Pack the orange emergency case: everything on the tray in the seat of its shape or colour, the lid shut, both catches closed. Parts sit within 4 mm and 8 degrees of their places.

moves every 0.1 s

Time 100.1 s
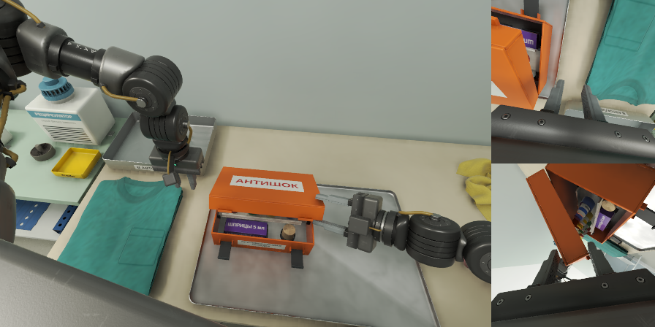C550 R545629318424538552492575434053e648586249 L464632340500600500401500512031e410536342

R498537480522500498500
R499528489517500498500 L507500499500500500497
R499519494512500499500e494516488 L520499497
R501510496 L536498494500500500497
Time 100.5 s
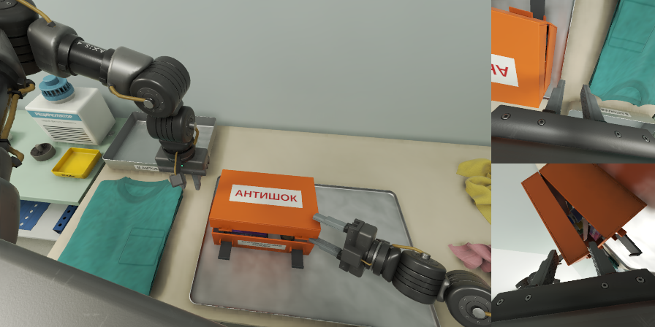C550 R545638314425529559494587451053e646599238 L467632340500600500401500512028e414536343

R505506495502500500500 L552497492500500500497
R509503493 L562496490500500500497
R511501492 L564495489500500500497e565496507
R512500490 L562497489500500500497e565496502
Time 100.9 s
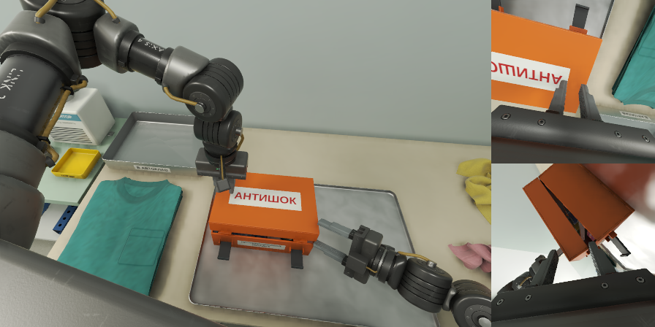C550 R548640311425528560494588452053e647598235 L493630335499600500401499512021e437535348

R513499489 L558500490500500500497
R511502486501499498460 L546505492500500499497
R505507481501498495460 L531510495500500499497
R498515473502497487460 L515516498500500499497
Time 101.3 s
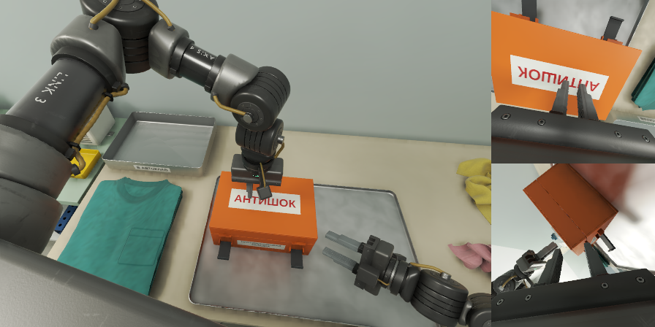C550 R551642304425531559500588453031e649595229 L510633332499600500401499512015e457537347

R492523463503495478462 L505519500500500499497
R487531460504493473500 L500519500500500500497
R481539464505492471500 L499517500501500500497
R476539478504494477500e480530510 L500514500501500500497
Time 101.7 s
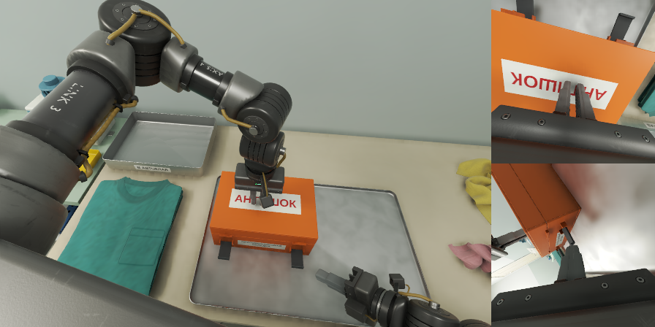C550 R545656290436553555536584461000e648599227 L511640332500600500401500512008e460543347

R471533493502497487500 L500511500500500500497
R473521506 L500510501
R480511515 L499512501500500500497
R490504515 L499513501
